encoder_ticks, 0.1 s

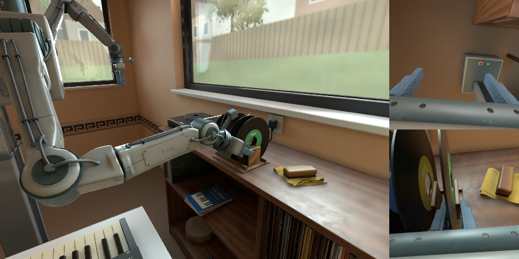R joints 4 45 94 42 -38 4, 647 -526 67, 85 1 -53, 1 -100 -1, 21. L joints -23 143 123 126 -43 29, 450 378 270, 0 0 -100, 0 -100 0, 110. Torso joints 780. Camera 165 -982 355, 49 82 -30, 85 -53 -3
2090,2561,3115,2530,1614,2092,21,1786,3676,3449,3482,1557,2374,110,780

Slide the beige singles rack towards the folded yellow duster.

2128,2566,3050,2587,1621,2021,0,1786,3678,3448,3484,1558,2373,110,780
